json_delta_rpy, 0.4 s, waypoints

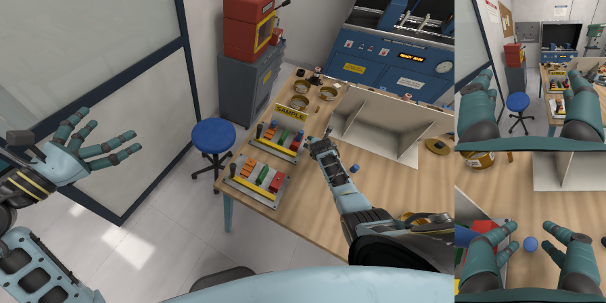R 537 -546 63, 51 -51 -70, -71 -70 0, 38, tips 19 -27 131, 19 27 131, -19 27 131, -19 -27 130. L 448 157 450, 73 -68 -7, -68 -73 -2, 112, tips 19 66 131, 19 -66 131, -19 -66 131, -19 66 131. Base. Camera 124 -19 749, 57 -14 -81, -24 -97 0

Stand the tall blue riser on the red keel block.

{"right": {"position": {"x": 0.0, "y": 0.0, "z": -8.0}, "grip": 0.33, "thumb": {"thumb_x": 0.0, "thumb_y": 1.3, "thumb_z": 1.0}, "index": {"index_x": 0.0, "index_y": -0.4, "index_z": -0.1}, "middle": {"middle_x": 0.0, "middle_y": -0.5, "middle_z": -0.1}, "ring": {"ring_x": 0.0, "ring_y": 0.5, "ring_z": -0.1}}, "left": {"position": {"x": -0.2, "y": 0.3, "z": -0.1}, "rotation": {"roll": -0.1, "pitch": 0.0, "yaw": 0.0}}, "base": {"forward": 0.2, "left": -0.2, "turn_left": 0.0}}
